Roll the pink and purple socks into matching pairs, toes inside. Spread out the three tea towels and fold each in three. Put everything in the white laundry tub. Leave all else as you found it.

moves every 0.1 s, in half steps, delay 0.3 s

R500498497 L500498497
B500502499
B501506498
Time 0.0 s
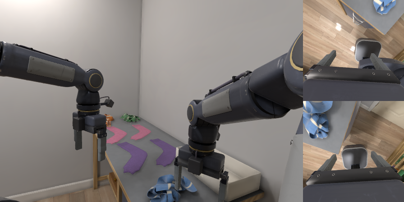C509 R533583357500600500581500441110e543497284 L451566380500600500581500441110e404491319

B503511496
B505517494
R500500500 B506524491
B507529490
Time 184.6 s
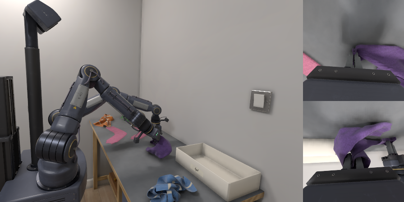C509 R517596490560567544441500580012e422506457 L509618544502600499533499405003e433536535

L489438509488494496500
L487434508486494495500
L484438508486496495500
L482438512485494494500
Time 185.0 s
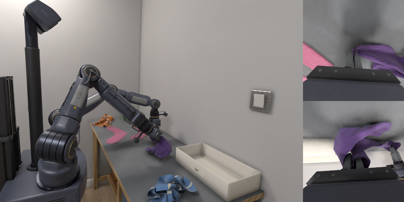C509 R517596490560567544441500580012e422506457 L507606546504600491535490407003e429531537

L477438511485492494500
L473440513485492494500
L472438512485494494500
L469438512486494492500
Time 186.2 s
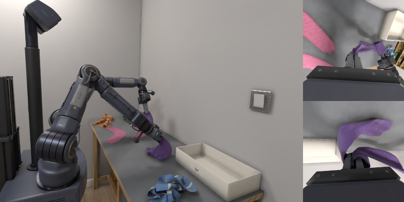C509 R517596490560567544440500580012e422506457 L490566553523589461544455423003e403515547

L477438484485492489500
L477436481485492489500
L475438480485494489500e460484501
L475440480485494489500
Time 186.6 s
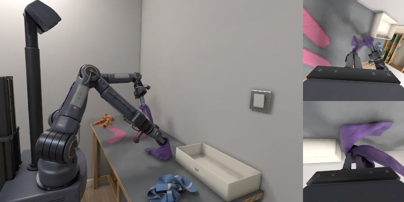C509 R517596490560567544441500580012e422506457 L485553550531583453545444430003e395510547

L475440480485492489500
L475438477485494489500
L472438477485494489500
L470438476485492489500
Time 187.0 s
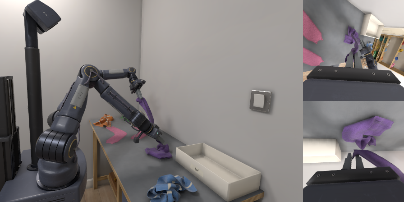C509 R517596490560567544441500580012e422506457 L480540546540575447544434439003e385506545

L472440474485492489500
L474442474485494489500
L476446478487494491500
L480456483490496493500
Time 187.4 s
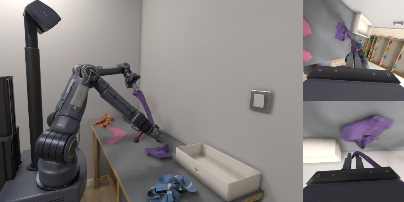C509 R517596490560567545440500580012e422506457 L474528541548565442541424449003e376501541

L487468488495498494500
L492482494498498496500
hold
hold
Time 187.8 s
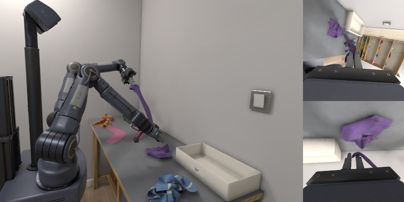C509 R517596490560566545440499580013e422506457 L470519537553558438538419456003e371498538

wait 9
L509510491
L518528481
L524536478
L525538476
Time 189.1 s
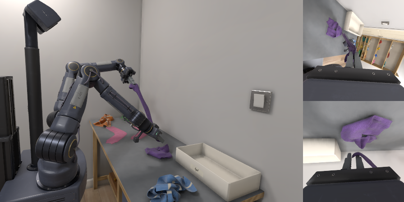C509 R517595490560566545440499580013e422506457 L470519537553558438538419457003e370498538

L523538475
L522536476
L513522485
hold
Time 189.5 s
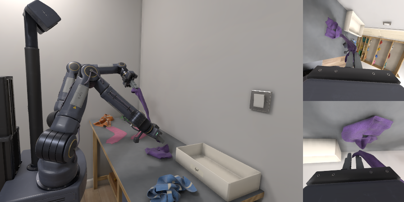C509 R517596490560567544441500580012e423506457 L476527532554558439538418457003e372499538

hold
hold
hold
hold
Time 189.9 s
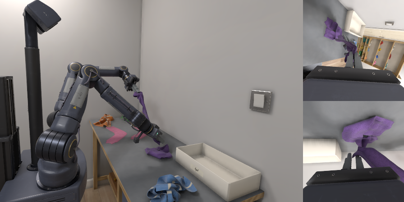C509 R517596490560567544441500580012e423506457 L478531530554558439538418457003e373499539

hold
hold
hold
hold
